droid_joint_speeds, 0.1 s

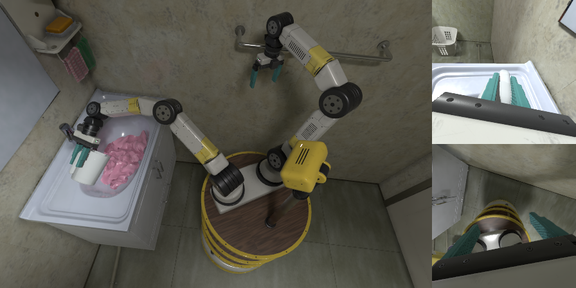R joints -7 -11 6 92 -8 101 12, 377 -154 1323, 0 0 -100, 0 -100 0, 110. L joints 15 55 -55 63 -25 65 -84, 429 761 1078, -58 64 -51, 74 67 0, 24. Camera -256 407 1978, 50 -27 -83, -41 -91 5

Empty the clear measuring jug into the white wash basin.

[0.00, 0.00, 0.00, 0.00, 0.00, 0.00, 0.00, 0.00, -0.03, 0.05, -0.02, -0.02, -0.03, 0.05, 0.04, 1.00]
